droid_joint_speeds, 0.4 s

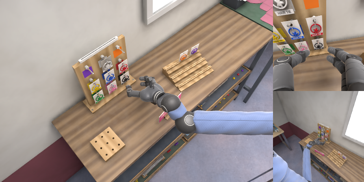R joints 3 16 -36 107 51 -45 103, 777 -189 132, 86 -22 -47, -33 -93 -17, 56, tips 0 -40 177, 15 39 178, -15 38 178. Torso joints 912. Base. Camera 340 300 1069, 37 -41 -83, -79 -61 -5

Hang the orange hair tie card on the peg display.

[-0.28, 0.37, 0.22, 0.28, -0.21, -0.06, 0.30, 0.63, 0.000, 0.000, 0.000, 0.000, 0.000, 0.000, 0.000, 0.000, 0.000, -0.002, 0.000, 0.000, 0.000]
